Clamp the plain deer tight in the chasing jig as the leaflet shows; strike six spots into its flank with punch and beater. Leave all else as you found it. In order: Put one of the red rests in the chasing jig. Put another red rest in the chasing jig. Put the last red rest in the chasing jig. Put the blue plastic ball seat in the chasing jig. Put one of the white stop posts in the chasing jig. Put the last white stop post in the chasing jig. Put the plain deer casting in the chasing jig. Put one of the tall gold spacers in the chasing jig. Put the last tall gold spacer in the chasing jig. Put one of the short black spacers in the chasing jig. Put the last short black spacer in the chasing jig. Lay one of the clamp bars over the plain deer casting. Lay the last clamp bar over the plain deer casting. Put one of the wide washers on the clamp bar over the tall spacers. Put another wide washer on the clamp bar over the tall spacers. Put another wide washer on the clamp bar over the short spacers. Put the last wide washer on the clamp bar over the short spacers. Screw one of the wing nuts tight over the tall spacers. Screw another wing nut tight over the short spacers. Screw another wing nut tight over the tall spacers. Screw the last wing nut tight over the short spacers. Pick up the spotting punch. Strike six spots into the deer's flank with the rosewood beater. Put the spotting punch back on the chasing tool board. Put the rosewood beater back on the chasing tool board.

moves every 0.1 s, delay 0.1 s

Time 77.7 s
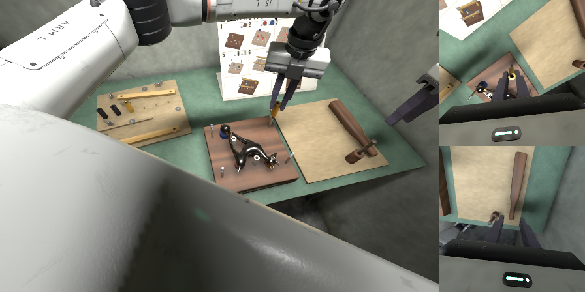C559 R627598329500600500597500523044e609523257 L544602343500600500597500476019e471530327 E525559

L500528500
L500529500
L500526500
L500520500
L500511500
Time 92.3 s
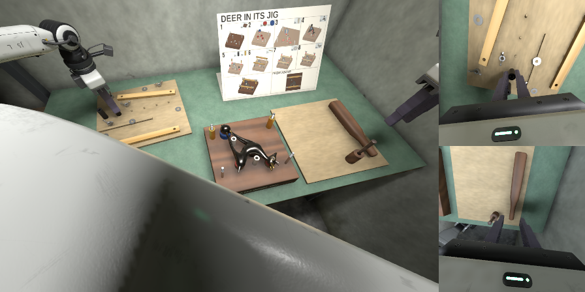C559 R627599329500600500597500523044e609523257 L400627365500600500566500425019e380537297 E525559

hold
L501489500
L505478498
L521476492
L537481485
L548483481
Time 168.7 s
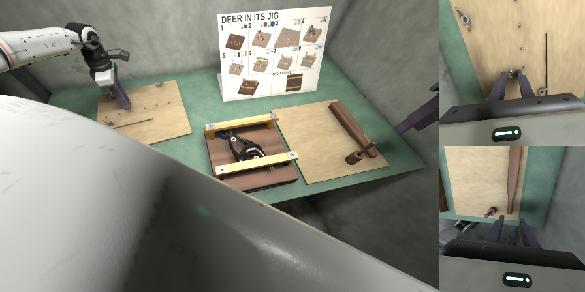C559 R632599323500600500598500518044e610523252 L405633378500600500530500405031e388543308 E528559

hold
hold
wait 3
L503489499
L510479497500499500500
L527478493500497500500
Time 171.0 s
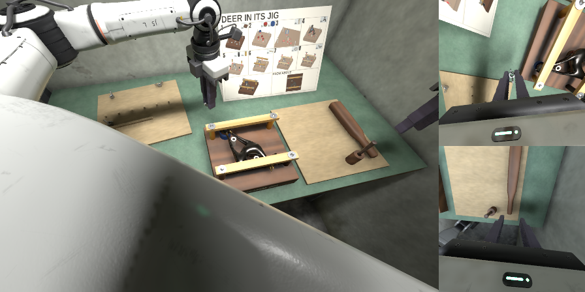C559 R632598323500600500598500518044e610523252 L499608353499600500563500422016e430542332 E528559

L560489485500493499500
L560491484500493500500
L559492484501494500500
L554495485501494499500
L539501489500495499500
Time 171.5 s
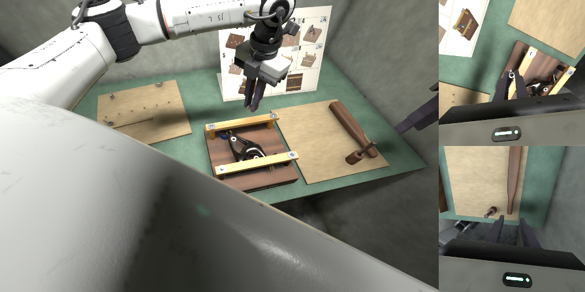C559 R632599323500600500598500518044e610523252 L531602345499600500572500431016e460541332 E528559

L524506494
L511505498500499499500
hold
hold
L506501502
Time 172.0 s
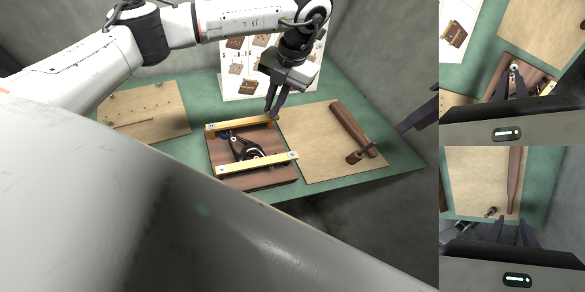C559 R632598323500600500598500518044e610523252 L541604342500600500575500434016e466541331 E528559

L511502503
L510503502
L505504502501500500500
L501505501
L500506500500503500500
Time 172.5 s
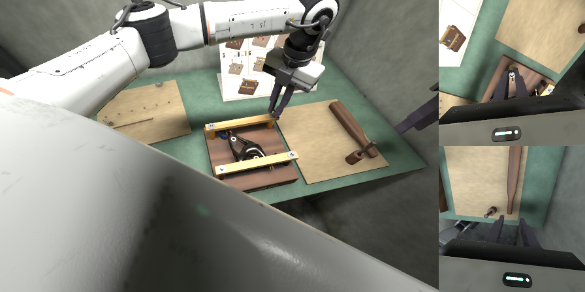C559 R632598323500600500598500518044e610523252 L544606344500600500575500434016e470542329 E528559

L500504500500521500500
L500502500500540500500
L500501500500548500500
L500501500500549500500
L500501500500549500500
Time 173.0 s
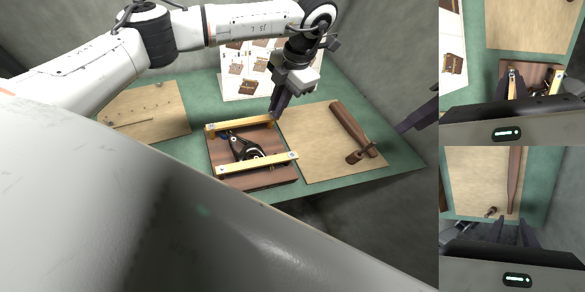C559 R632598323500600500598500518044e610523252 L544607344500600500526500403016e471541329 E528559

L500501500500550500500
L500501500500550500500
L500501500500550500500
L500501500500549500500
L500501500500549500500
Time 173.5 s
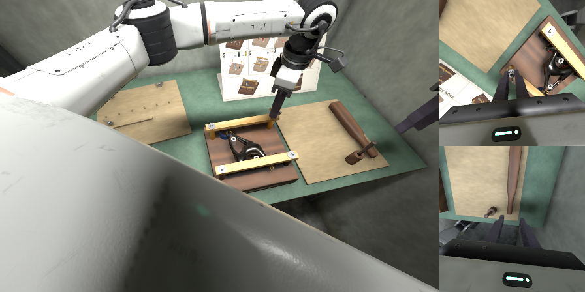C559 R632599323500600500598500518044e610523252 L544607344500600500438500422016e470540330 E528559

L500501500500550500500
L500501500500550500500
L499501500500550500500
L499501500500546500500
L499501500500529500500
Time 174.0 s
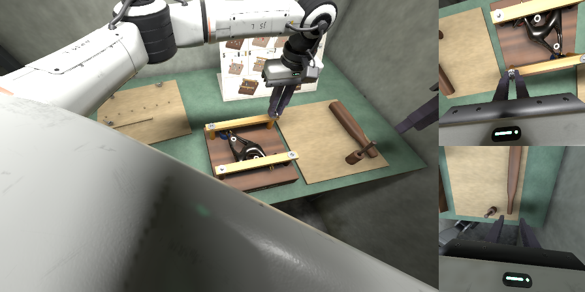C559 R632599323500600500598500518044e610523252 L544607344500600500400500503016e470539330 E528559

hold
hold
hold
L500500500500500500500
hold
hold
hold
L500500500500500500524
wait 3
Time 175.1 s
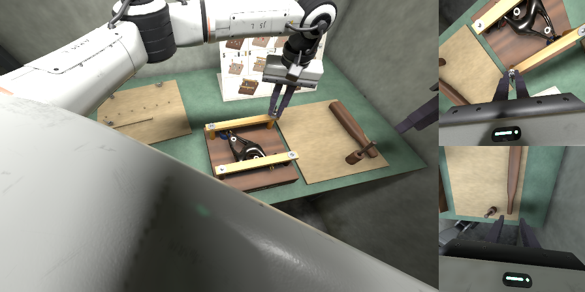C559 R632598323500600500598500518044e610523252 L544607344500600500402500520016e470539330 E528559

hold
hold
L501500500
L504499499
L507498503500497500500
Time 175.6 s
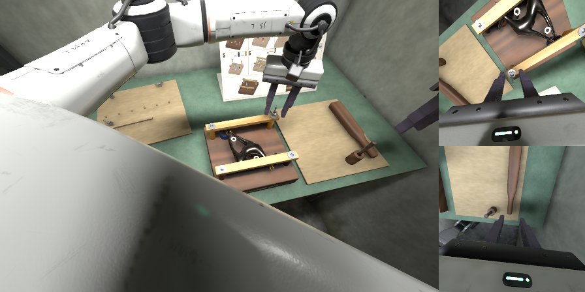C559 R632598323500600500598500518044e610523252 L545607343500600500402500520040e471539329 E528559

L507499513500489500500
L510500519500483500500
L518500515500481500500
L522500504500480500500
L517500493501480500500
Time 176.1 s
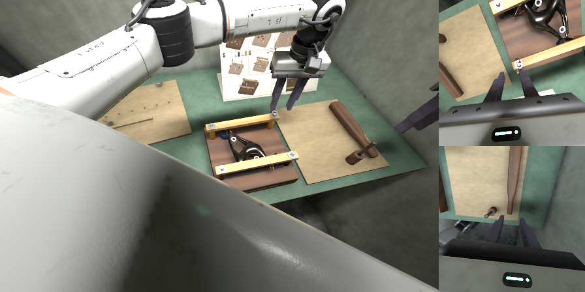C559 R632598323500600500598500518044e610523252 L552607350500600499400499491041e482538325 E528559

L510500484501481500500
L505500481500481499500
L500500480500481499500
L487500486500480500500
L478501495500480500500
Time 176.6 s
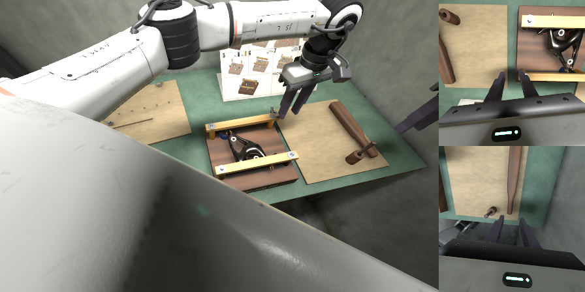C559 R632599323500600500598500518044e610523252 L553606342500600501411501455039e479539326 E528559

L477501506499481500500
L480500516499481500500
L481500522499480501500
L486501524500480501500
L499500524500481500500
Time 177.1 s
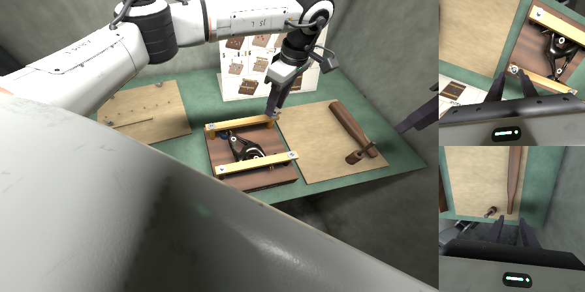C559 R632598323500600500598500518044e610523251 L543607349500600500433500426040e471539330 E528559

L510500519500481500500
L517500509501480500500
L519500498501480500500
L518500492501481500500
L514500487500481499500
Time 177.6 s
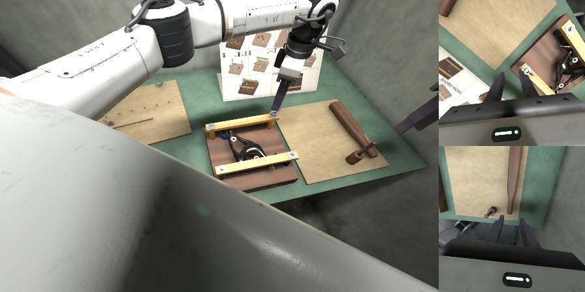C559 R632598323500600500598500518044e610523252 L550607353499600500464500407040e481539325 E528559

L503500481500481499500
L491500480500481500500
L481500485499481500500
L474501494499480500500
L471501499499480500500
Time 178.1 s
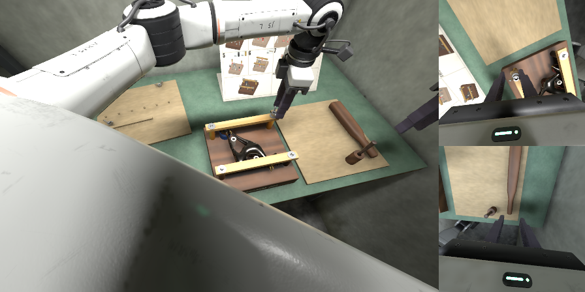C559 R632599323500600500598500518044e610523252 L545607345501600500500500400040e471540329 E528559

L473501505500481501500
L481500515500481501500
L491500521500480500500
L502500519500480500500
L512500514500481500500
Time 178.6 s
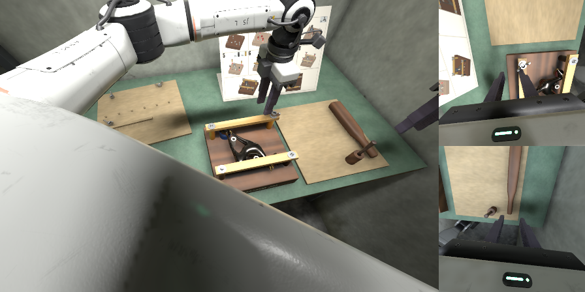C559 R632598323500600500598500518044e610523252 L537607352500600500537500407040e465541331 E528559

L518500509500481500500
L519500503501480500500
L516500490501480500500
L510500480500481500500
L499500476500481500500
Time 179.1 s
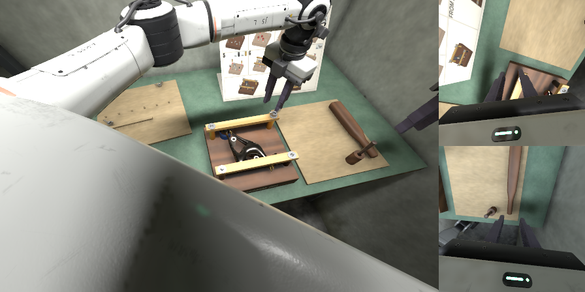C559 R632598323500600500598500518044e610523252 L545607350500600500568500427039e473540328 E528559

L489500475500481500500
L482501476500481500500
L479501482499481500500
L477500495499480500500
L479500506499480500500
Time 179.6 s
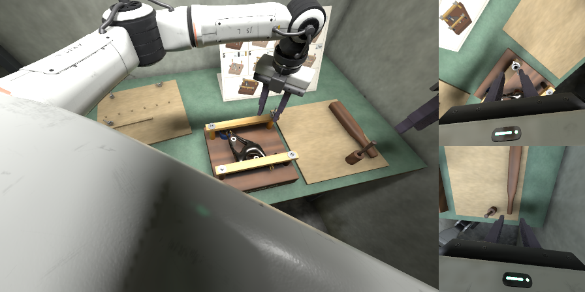C559 R632599323500600500598500518044e610523252 L537607341500600500590500456041e462542332 E528559

L487501514500480501500
L497501519500481501500
L504500520500481500500
L509500517500480500500
L518500506500480500500
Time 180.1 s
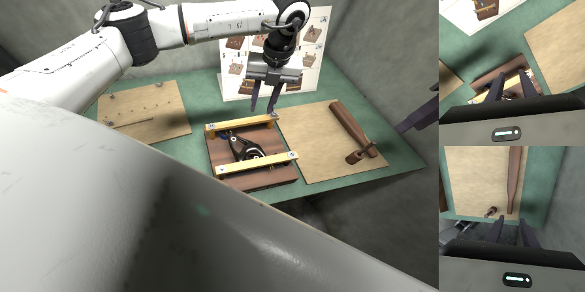C559 R632598323500600500598500518044e610523251 L535607349500600499600500492040e462542332 E528559

L522500495501481500500
L518500484501481500500
L512500481500484499500
L509501487500491499500
L508501495500498500460
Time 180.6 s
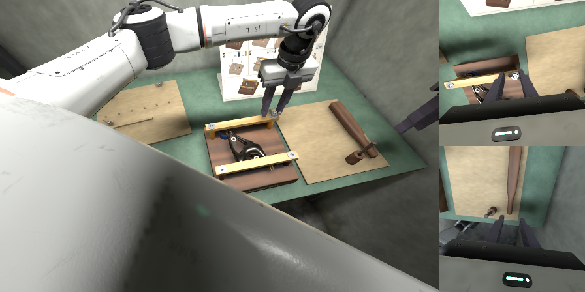C559 R632598323500600500598500518044e610523252 L543608344500600500598500522040e469543330 E528559

hold
hold
hold
hold
hold
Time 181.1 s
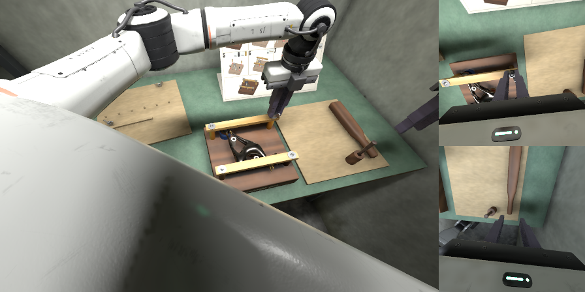C559 R632599323500600500598500518044e610523252 L544608344500600500598500522016e470543329 E528559

hold
hold
L499500500500521500500
L499500500500542500500
L499500500500550500500
L499500500500551500500
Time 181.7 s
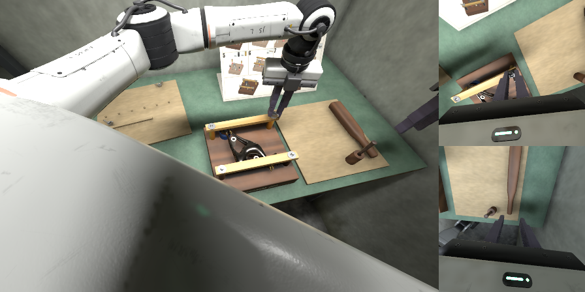C559 R632599323500600500598500518044e610523252 L544608344500600500596500473016e470542329 E528559

L499500500500551500500
L499500500500551500500
L499500500500551501500
L499500500500551501500
L499500500500551500500
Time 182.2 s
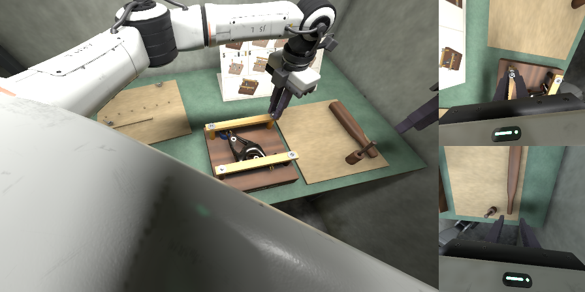C559 R632599323500600500598500518044e610523252 L544608344500600500534500406016e471541329 E528559

L498500500500551500500
L499500500500551500500
L499500500500552500500
L499500500501553500500
L499500500501551500500
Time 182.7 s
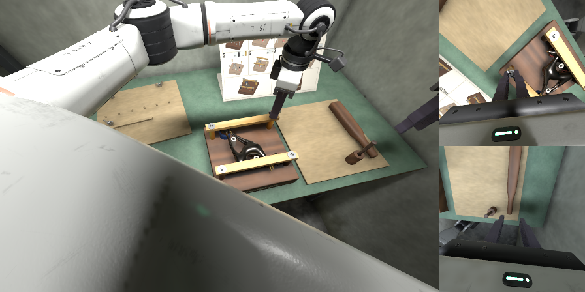C559 R632599323500600500598500518044e610523252 L544608344500600500446500416018e470540330 E528559

L499500500500540500500
L500500500500492500500
hold
hold
hold
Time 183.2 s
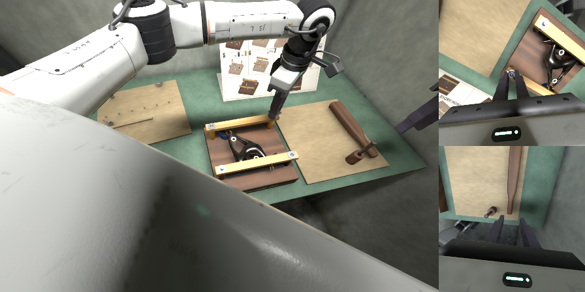C559 R632598323500600500598500518044e610523252 L544608344500600500439500421017e470540330 E528559

hold
L500500500500502500524
hold
hold
hold
L500498500
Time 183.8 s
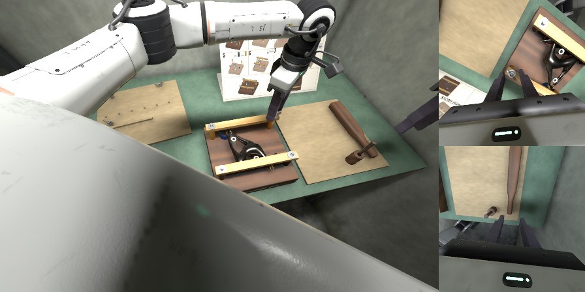C559 R632598323500600500598500518044e610523252 L544608344500600500438500422041e470540330 E528559

L500488500
L498478500500500500491
L490477501
L479483502500499500500
L463493504499497500500
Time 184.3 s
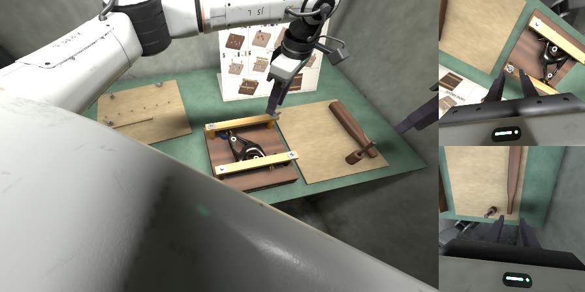C559 R632599323500600500598500518044e610523252 L540599344500600501438501422032e465536331 E528559

L448502505499495500500
L441508505499495501500
L440509505499495501500
L440510505499494501500
L439510506500494500500
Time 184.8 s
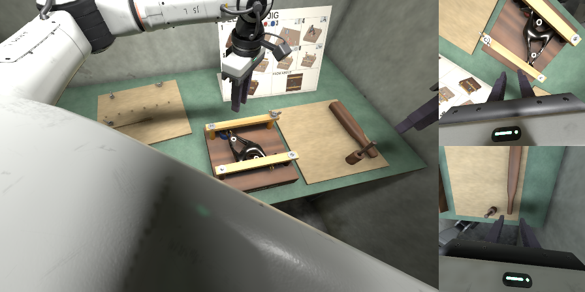C559 R632599323500600500598500518044e610523252 L509602347500600500446500416032e435538333 E528559

L439510506500495500500
L440510505499495501500
L440510505499495501500
L440510506499495501500
L440510506500495501500
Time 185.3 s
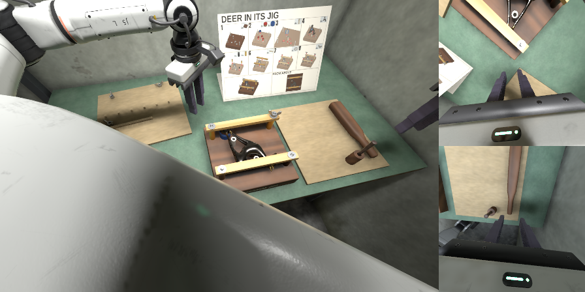C559 R632599323500600500598500518044e610523252 L476607350501600500454500411032e405539323 E528559

L440509506500495501500
L440509505500495500500
L440510505500495500500
L440510506500494501500
L440510506500494501500
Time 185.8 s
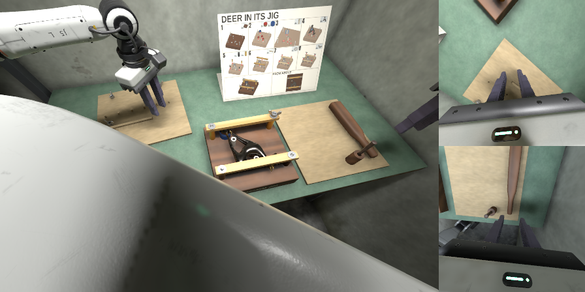C559 R632598323500600500598500518044e610523252 L443613352500600500463500407032e385537305 E528559

L441509506500495500500
L440509505500495500500
L440510505500495501500
L441510506500495501500
L446510505500495500500
